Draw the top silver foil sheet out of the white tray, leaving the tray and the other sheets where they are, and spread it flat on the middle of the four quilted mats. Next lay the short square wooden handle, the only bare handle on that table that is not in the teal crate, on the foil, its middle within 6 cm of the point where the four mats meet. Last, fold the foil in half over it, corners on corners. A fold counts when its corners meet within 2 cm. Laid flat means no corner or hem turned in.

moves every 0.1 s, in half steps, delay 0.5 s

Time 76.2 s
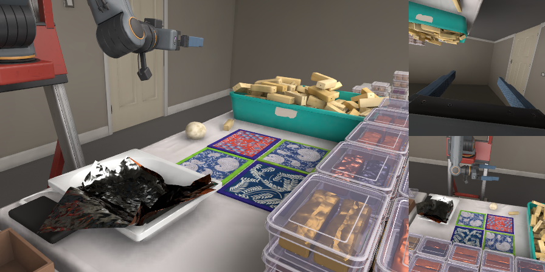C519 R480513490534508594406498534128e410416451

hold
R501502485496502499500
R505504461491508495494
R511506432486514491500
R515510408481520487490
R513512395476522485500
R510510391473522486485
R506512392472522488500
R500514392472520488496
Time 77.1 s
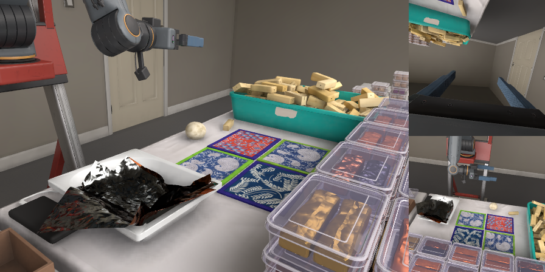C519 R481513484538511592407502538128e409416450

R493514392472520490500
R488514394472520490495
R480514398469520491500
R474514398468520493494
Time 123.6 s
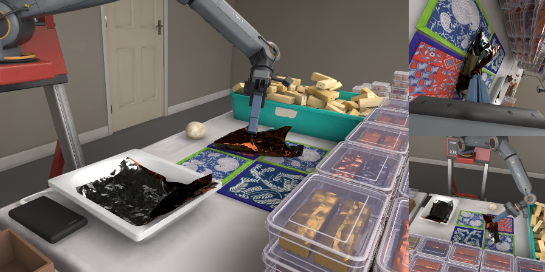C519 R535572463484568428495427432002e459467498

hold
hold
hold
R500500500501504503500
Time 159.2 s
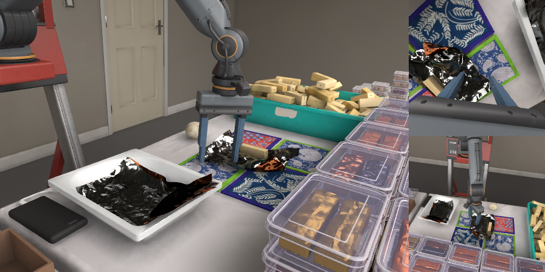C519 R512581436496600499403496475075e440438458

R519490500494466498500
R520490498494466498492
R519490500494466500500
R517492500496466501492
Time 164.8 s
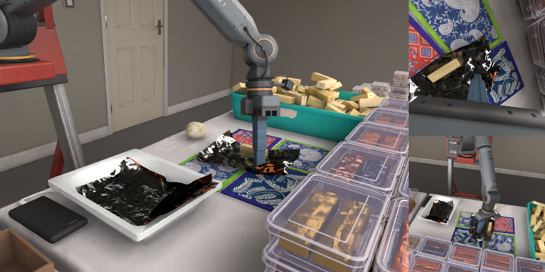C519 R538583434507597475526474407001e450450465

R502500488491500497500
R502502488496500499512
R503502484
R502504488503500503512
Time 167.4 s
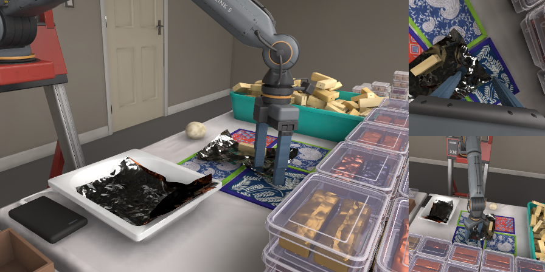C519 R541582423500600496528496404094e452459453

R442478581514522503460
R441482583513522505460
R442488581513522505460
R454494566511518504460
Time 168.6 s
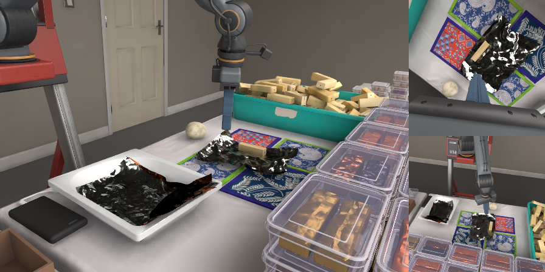C519 R517567458501599514495514401000e435431465

R504520501502486501500
R506534502503478499500
R508542503504474499500
R508546503504478501500
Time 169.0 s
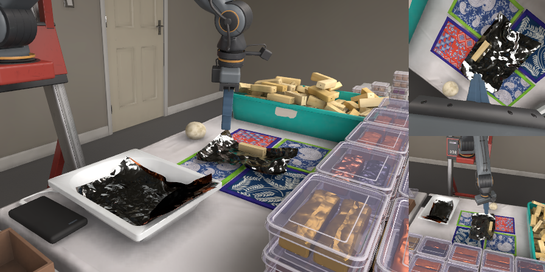C519 R517567458501599514495514401000e435431465

R502544505502486501500
R502536505501494498500
R501524504
R499512502
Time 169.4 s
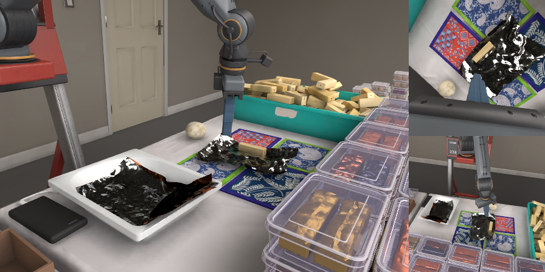C519 R518573458499599516507516402000e438434464

R500504500500500500500
hold
hold
hold
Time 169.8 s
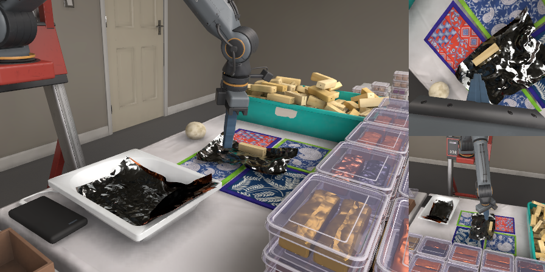C519 R518582459497598517516517403000e443440463

hold
R500502500
R500506500
R498508499
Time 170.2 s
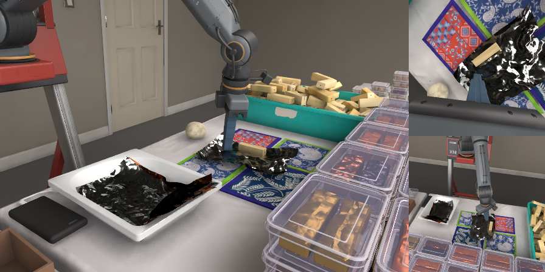C519 R518583459497598517516517403000e444441463

R498508499500498500500
R500508500
R500500500
hold
hold
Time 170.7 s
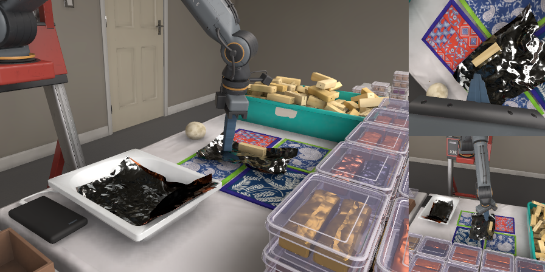C519 R518583459497598517516517403000e444442463

hold
hold
hold
R499500502500500500510
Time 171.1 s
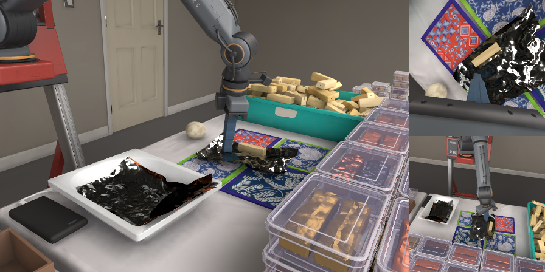C519 R518584459497598517517517403000e444442463

R499500504502500501509
R499498508504502501518
R499498510
R499498510500500500522
R499500510
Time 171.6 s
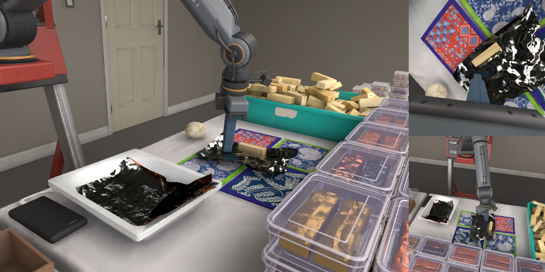C519 R518584459497598517517517403000e444442463

R498500512496500499530
R498500512494500498500
R498502512492500499510
R497502509490500499500
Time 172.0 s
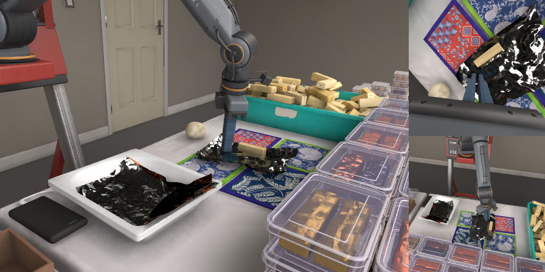C519 R518583461497598519516519403008e444442463

R497506509488500498510
R498504512488500498500
R498504512490500499510
R498502512494500500500
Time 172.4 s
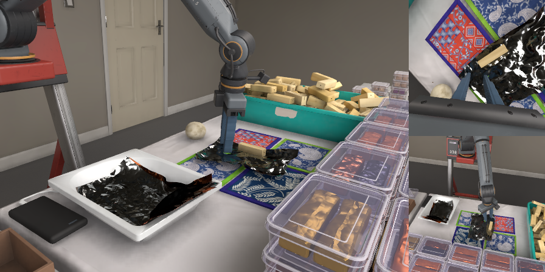C519 R518583464498599515516516403047e444440465

R499502510496500501510
R497502509
R499502510498500499500
R499500508
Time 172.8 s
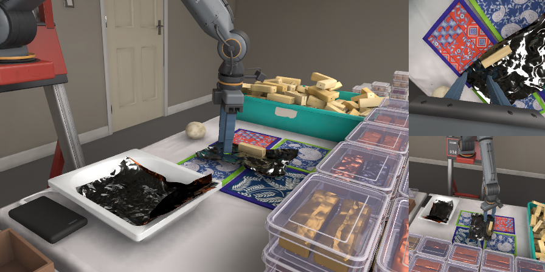C519 R517584466499600506516506402067e443439470

R499500504
hold
hold
R500486500
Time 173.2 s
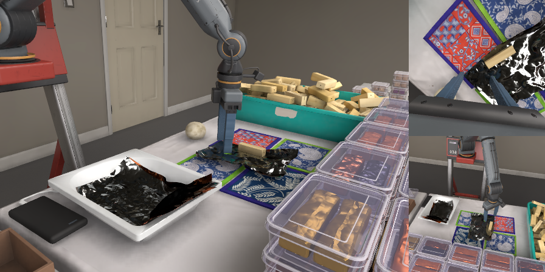C519 R517584468499600503516503401078e443438473

R501472498500500500497
R504462495501506498500
R509460493501514498489
R515466488501522496500
R520480486501528496492
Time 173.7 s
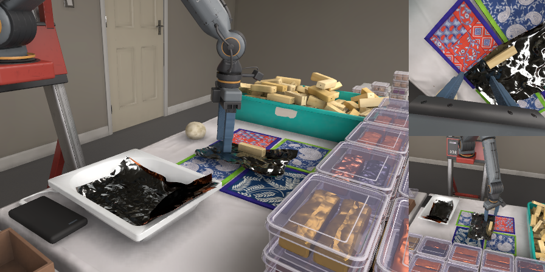C519 R517584469499600502517503401078e442438473

R520488484500530494500
R521490482500532494492
R522488480501534496500
R524490481503534497492
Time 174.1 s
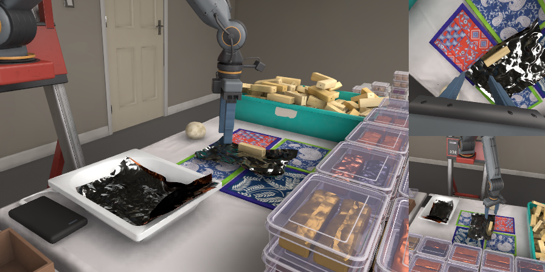C519 R518576468501600503511503401067e439434473

R522492480503534497500
R522492480501534496492
R521492482501534496500
R521494482503534499491
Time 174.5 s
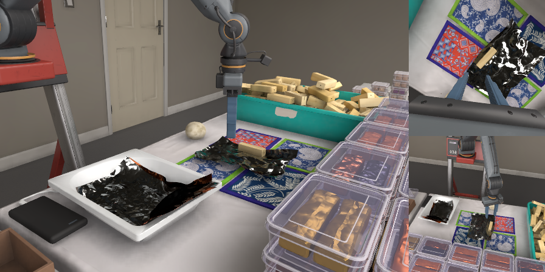C519 R522573464506600503489503401051e438433472

R522494480504534499500
R522494480503534497492
R520492479503534497500
R519494481505534498492
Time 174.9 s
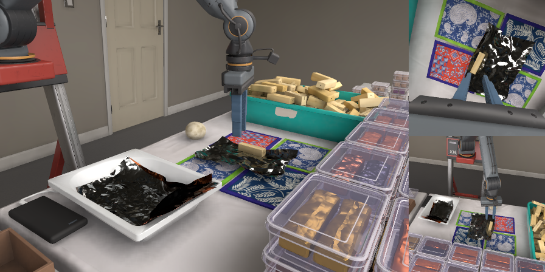C519 R527571460509600503463506407035e439434469

R520496479505534498500
R522496480503534499490
R521496482503534499500
R521496482505534498500
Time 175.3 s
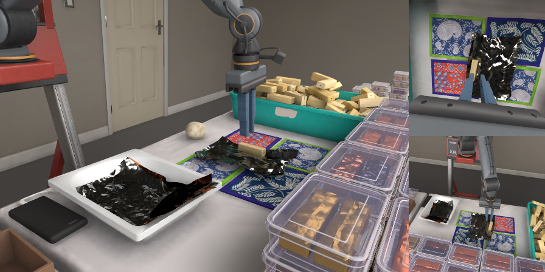C519 R532569455511599503440509421018e440436467

R520496479505534498500
R522498480505534498500
R520500479505534498500
R520498479504532499500
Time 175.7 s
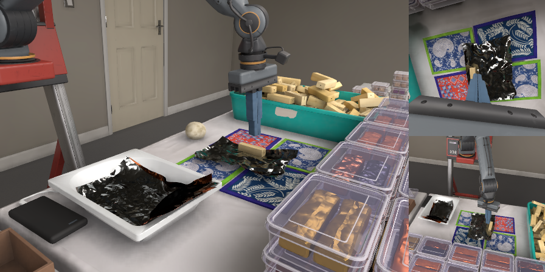C519 R536568451513599503421512440000e441438465

R516498484504526499500
R512500489503520499500
hold
hold
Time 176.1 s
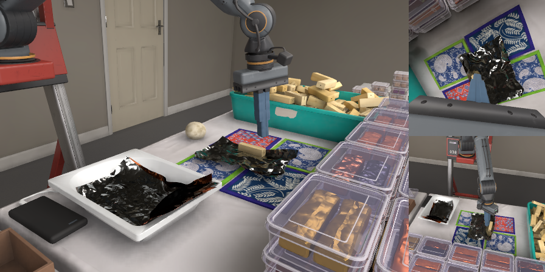C519 R541567447515599503408516463000e443440463

hold
R505518491499494502500
R512540483499488504500
R514556484499486504500
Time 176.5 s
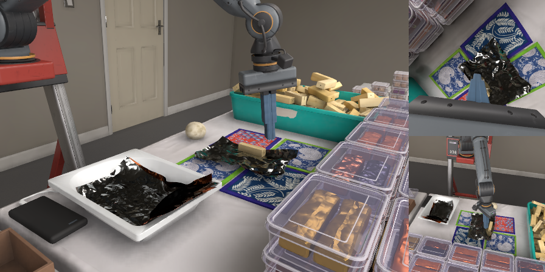C519 R545567443517599503403517484000e444442461

R513556488499488502500
R510546491
R505530498
R502514501
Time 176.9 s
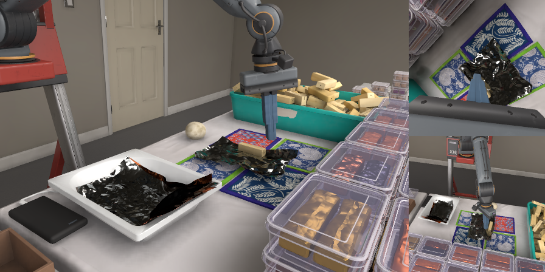C519 R545569442516599503403517483000e445444461

hold
hold
hold
R500502500
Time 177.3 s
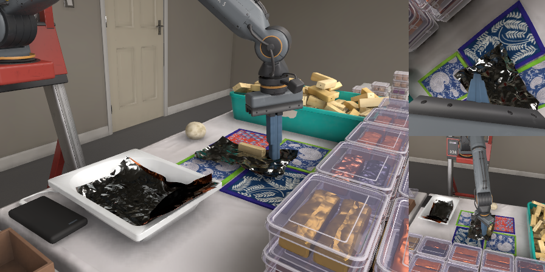C519 R548580439514599504404514475000e451454458

R500504500
R500506500
R498508499
R498510499
R500510500
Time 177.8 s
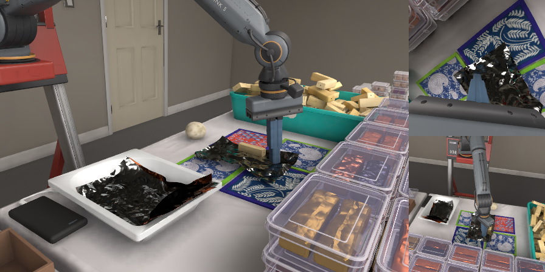C519 R548582440514599504404515475000e452455458

R500508500
R500500500
hold
hold
